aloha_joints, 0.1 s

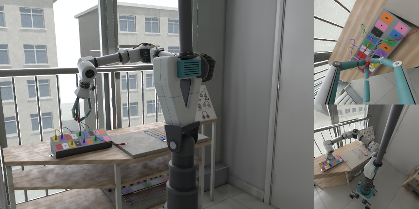R joints 105 8 -105 79 -99 71 86, 638 104 198, 42 1 -91, -89 20 -41, 8, tips 0 -7 199, 14 8 199, -7 4 199. Torso joints 345. Base. Camera -628 870 533, 65 -74 -18, -75 -66 -1
[1.832, 0.148, -1.839, 1.387, -1.732, 1.238, 1.500, 0.05, 0.000, -0.007, 0.199, 0.014, 0.008, 0.199, -0.007, 0.004, 0.199, 0.345, 0.000, 0.000, 0.000]

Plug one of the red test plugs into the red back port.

[1.774, 0.138, -1.848, 1.346, -1.846, 1.104, 1.573, 0.00, 0.000, 0.002, 0.195, 0.001, 0.000, 0.194, 0.006, -0.004, 0.194, 0.345, 0.000, 0.000, 0.000]
